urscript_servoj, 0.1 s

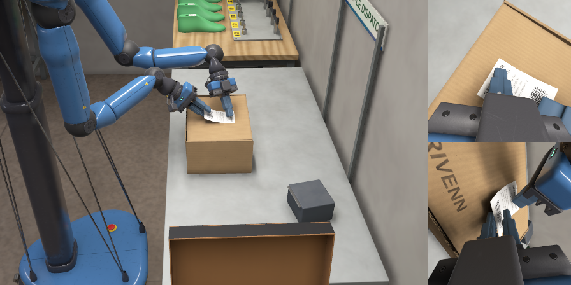R joints -42 -3 103 -40 -66 -37, 503 -8 168, 78 -8 -62, 61 -6 79, 14. L joints -12 20 78 36 -79 -63, 588 -20 160, 19 -62 -76, -96 -28 -1, 0. Torso joints 786. Base. Camera 324 -1532 1137, 11 80 -59, 99 -13 1
servoj([-0.7351, -0.0542, 1.8039, -0.6936, -1.1522, -0.6408]) # right
rq_move(216) # right
servoj([-0.2039, 0.3487, 1.3612, 0.6245, -1.3702, -1.1069]) # left
rq_move(255) # left
set_torso([0.786])
set_base([0.000, 0.000, 0.0000])

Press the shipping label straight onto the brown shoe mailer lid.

servoj([-0.7452, -0.0616, 1.8152, -0.6959, -1.1630, -0.6357]) # right
servoj([-0.2049, 0.3510, 1.3435, 0.6192, -1.3666, -1.1086]) # left
rq_move(254) # left
set_base([0.000, 0.000, 0.0001])
